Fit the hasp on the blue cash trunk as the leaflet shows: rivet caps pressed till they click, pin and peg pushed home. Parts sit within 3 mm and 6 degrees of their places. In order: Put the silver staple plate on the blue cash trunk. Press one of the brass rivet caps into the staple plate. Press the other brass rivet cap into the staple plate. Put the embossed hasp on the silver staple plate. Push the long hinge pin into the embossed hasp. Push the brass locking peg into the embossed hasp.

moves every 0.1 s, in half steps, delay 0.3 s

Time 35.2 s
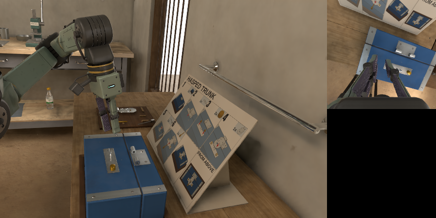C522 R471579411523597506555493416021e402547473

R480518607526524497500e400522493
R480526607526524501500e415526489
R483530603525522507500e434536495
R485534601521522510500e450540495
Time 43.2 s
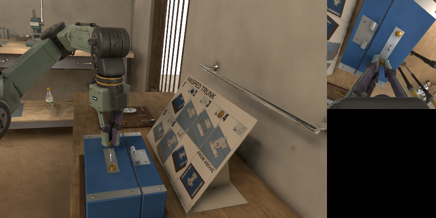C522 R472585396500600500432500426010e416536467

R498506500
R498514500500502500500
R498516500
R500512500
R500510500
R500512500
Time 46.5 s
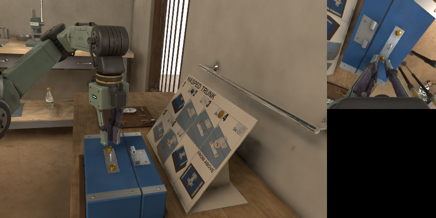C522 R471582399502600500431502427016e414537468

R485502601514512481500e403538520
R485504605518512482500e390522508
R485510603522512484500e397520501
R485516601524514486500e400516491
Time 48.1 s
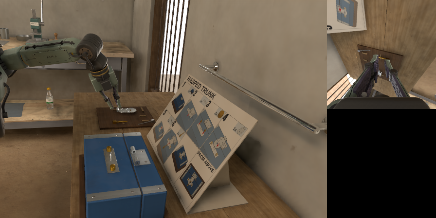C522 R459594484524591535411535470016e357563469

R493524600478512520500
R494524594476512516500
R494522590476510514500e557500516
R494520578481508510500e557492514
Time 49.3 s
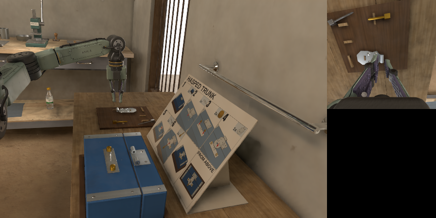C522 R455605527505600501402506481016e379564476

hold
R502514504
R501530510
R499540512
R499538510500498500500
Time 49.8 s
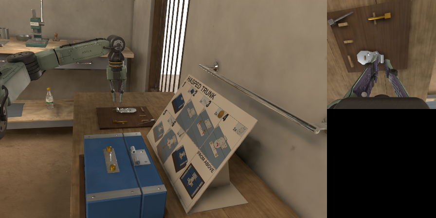C522 R455605527505600502402506481016e379565476

R499532506
R500526502
R500522500
R500520500e496504500
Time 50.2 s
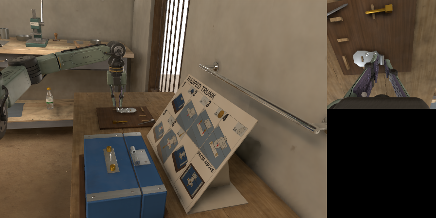C522 R455614529505600501402505481016e380569476

R500512500
hold
hold
R500504500500500502484
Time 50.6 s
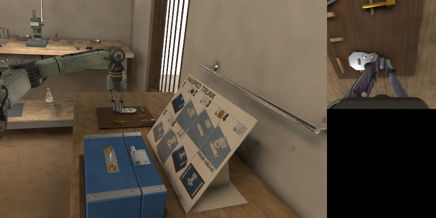C522 R455617529505600502402506481016e379570476

hold
hold
hold
hold
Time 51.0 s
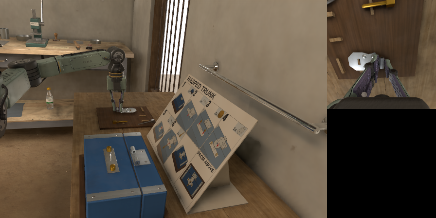C522 R455617529505600502402505481013e379570476

hold
hold
hold
R500484500
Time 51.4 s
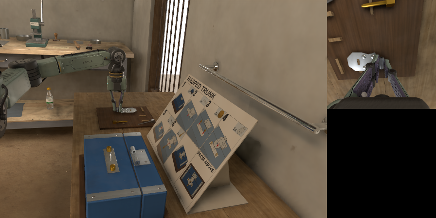C522 R455617529505600502402505481012e379570476

R501466494500498498500
R507458471506486497500
R512462443511474493500e463482492
R517466421515462488500
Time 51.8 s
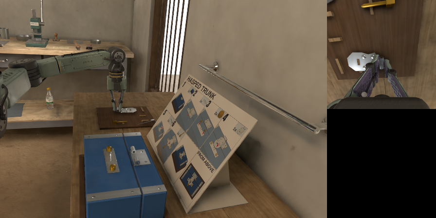C522 R455615529505600502402505480011e379569476

R518468409518452482500
R520470408516448478500
R520470406515446473500e461498488
R518472411509446471500e467494488
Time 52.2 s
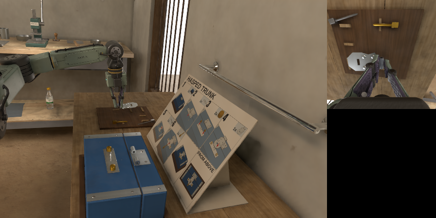C522 R459606513511598517412518456011e369567474

R517474415505448468500
R519476418500446466500
R519474420496446465500
R516474423490448467500e506500503
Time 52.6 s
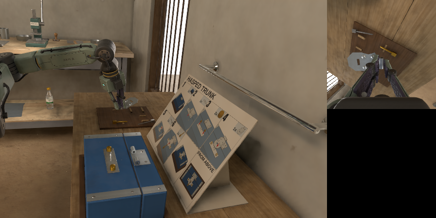C522 R462601495521593531438537431011e362566471

R516476423485450468500e513498505
R518476426479448470500e525496509
R520476428475448471500e531496511
R518474427473448473500e537494512
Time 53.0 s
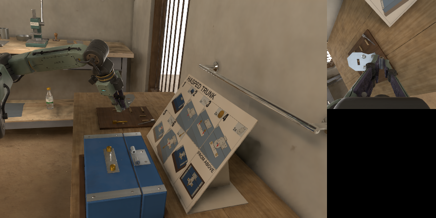C522 R466595478530588538480544413011e363566472

R518474427470450477500e543486511
R520474430468450480500e545480511
R520474430466448482500e551474508
R517476431465450486500e540454500
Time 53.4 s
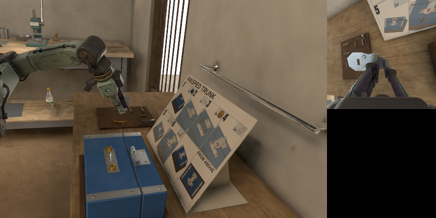C522 R470589460535588533528524407011e371564474

R518476429465450490500e533432493
R520474428465448492500e545436491
R522476428466446496500e555450494
R522482424466446500500e561452491
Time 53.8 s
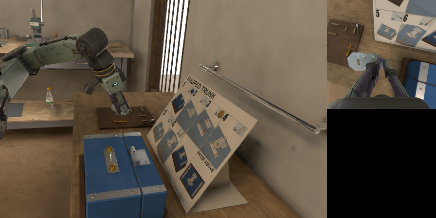C522 R474584446534591525560500420011e380554474

R522488422468446503500e563460491
R523492418469444507500e578468488
R525496414473444511500
R526498408476444516500
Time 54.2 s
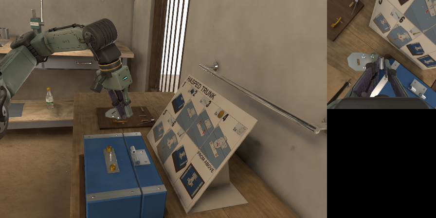C522 R478580430527595514586483452011e393543472

R526496408480444518500e592462468
R526498408484448516500e602482467
R526502412490454517500e600494465
R519508432495466513500
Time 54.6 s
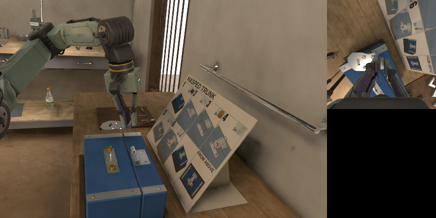C522 R484579411513599505599487496011e412534467

R513512453497478508500
R507512473498488504500
R503510486
hold
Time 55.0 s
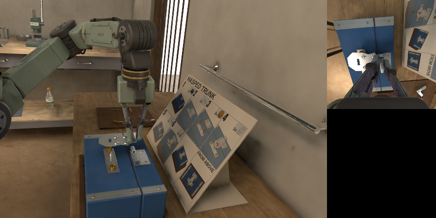C522 R489580393500600501596499528011e429532459

hold
hold
R500500500
hold
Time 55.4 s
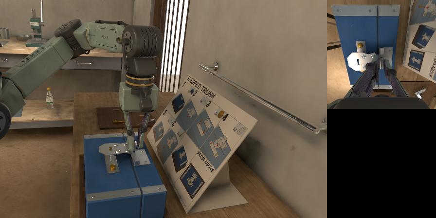C522 R489582391500600500596500529011e430532459

hold
R500502500502498500500
R500506500
R500510498502500500500
R500512500502500500500
R500512500
R500510500
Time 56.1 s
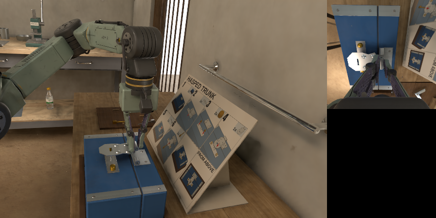C522 R489583391500600501595500530011e431532458

R502510500
R502510500
R500510500
R498510500
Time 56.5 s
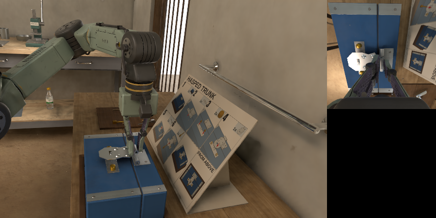C522 R489585391500600502595500530011e431533459

R500510500
R502510500
R502508500
hold
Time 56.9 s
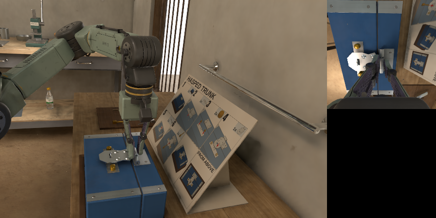C522 R489587391500600502595500530011e432534459

hold
hold
R502500502500500498510
R502500502500500498506
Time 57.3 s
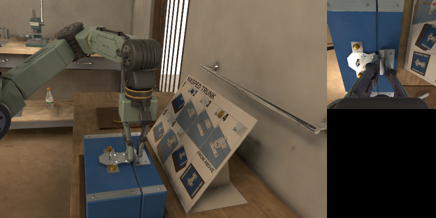C522 R489589391500600502595500530011e432534459

hold
hold
hold
hold
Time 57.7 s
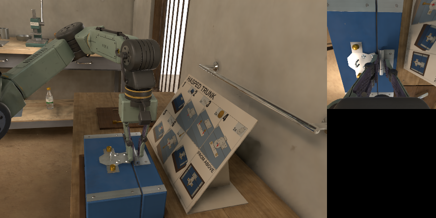C522 R490589391501600502595499530018e432534459

R500498498
R500484498
R500464500
R497444506500506496500
R499436514501512490500
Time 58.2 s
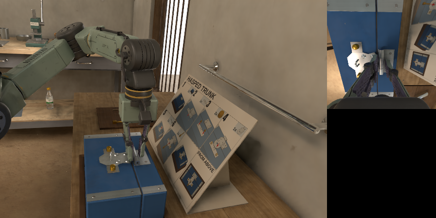C522 R490587391501600502595499530018e432534459

R501440544502518482500e451496521
R504454575505524476500
R504478597511528473500
R505496605517530472500
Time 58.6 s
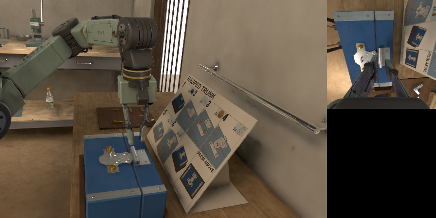C522 R490573397511599502597489520018e426531461

R505502605525530473500e422546538
R505502603531530475500e422540530
R507504605534532482500e429538523
R509506606536532486500e436538517
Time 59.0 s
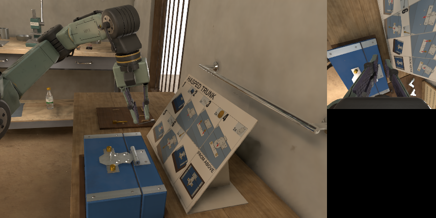C522 R491572417530595509595470498018e409541470

R509514606537530494500e444536514
R509522604534530502500e453530509
R509528600527530511500e465526506
R510534598522530520500e483520504
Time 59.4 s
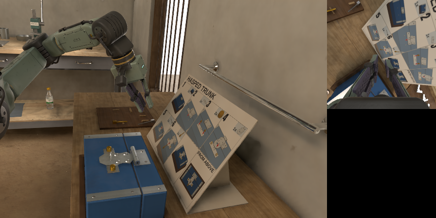C522 R492573440544587524588465467018e395549474

R513536600513530528500e504512502
R514534596504528535500e522506502
R514534596496528540500e540500500
R514534596487528543500e559496498
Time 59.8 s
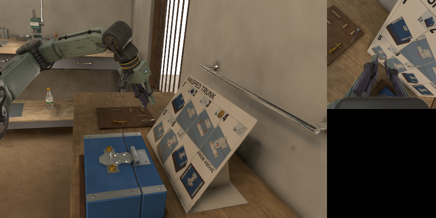C522 R494580462538588527581483444018e391554475

R516532594481528542500e577496494
R516534592477526542500e592484486
R513532582476522538500e595482480
R512524574477518530500e595488474
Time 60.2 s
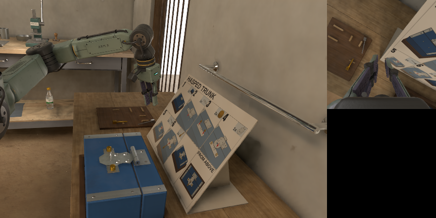C522 R497587483514598513569500428018e403554475

R511522566481514524500
R509526561486510517500
R510530559491508511500
R507536543495504508500
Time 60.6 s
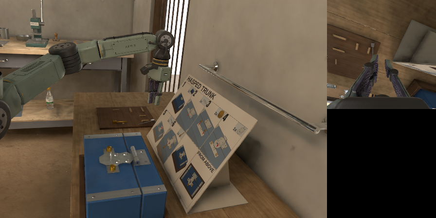C522 R500594502489599493557501418018e424553470

R504540519500502504500
R503536506
R502522502
R502510500
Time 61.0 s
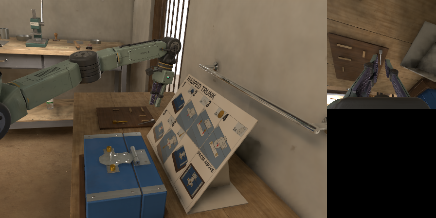C522 R501602509484598489554499416018e438557464

hold
hold
hold
hold
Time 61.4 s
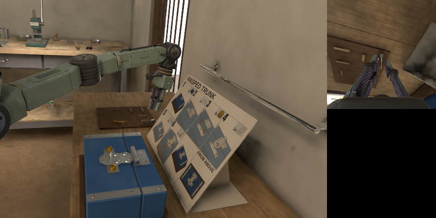C522 R501604510484598490554500416018e437559465

R500522498500502500500
R500544500500504500500
R500550500
R500540500
R500532500e495512506
R500528500e494506503
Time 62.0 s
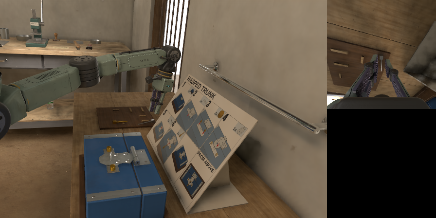C522 R501612509484598490553500415018e436563467

R502516500
hold
hold
hold
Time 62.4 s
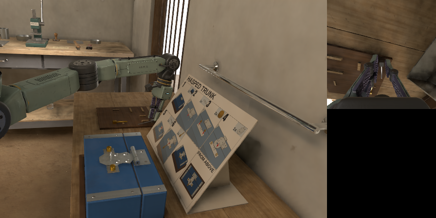C522 R501617509484598490553500415018e435565467

R500500500500502500482
hold
R500500500500500500500
hold
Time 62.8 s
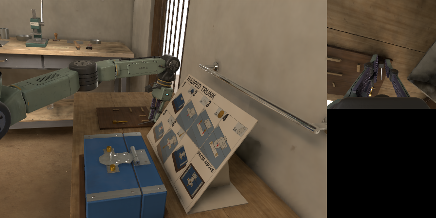C522 R501617509484598490552500415017e435565467

hold
hold
hold
hold
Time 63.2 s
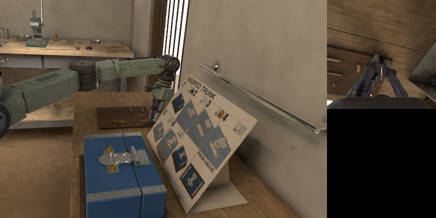C522 R501617509484598490552500415011e435565467

R498482498
R497464494
R487458472
R473464449500500498500
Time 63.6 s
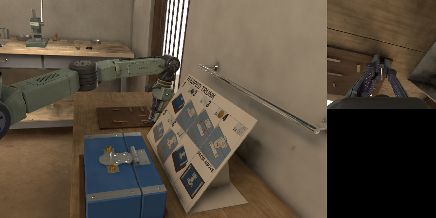C522 R501615509484598490552500415011e435564467

R463466434505506494500e404466532
R458468427507510491500e397458525
R456472421512514485500e389464518
R455474417516520478500e380474513
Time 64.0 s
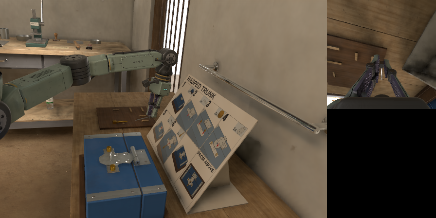C522 R496608500486599493551502414011e421559472

R453472416521526476500e383482505
R453470412523528474500e392484498
R461466411523530476500e410484492
R473464411520532478500e434502495
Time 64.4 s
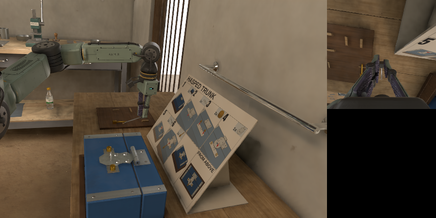C522 R486602482501600508538507408011e396552475

R498458409520536478500
R527450416520538478500
R545446418520540480500
R551446421518540484500e532480499
